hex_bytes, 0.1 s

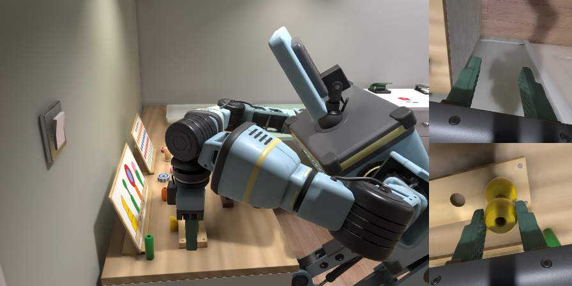R -50 542 816, 0 100 0, 11 0 -99, 34. L -33 424 544, 1 100 0, -1 0 -100, 44. Base. Camera 647, 1 39 92, 100 -2 0

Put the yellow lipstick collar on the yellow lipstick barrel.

800803871800800800C9A800800800800800800993800800800
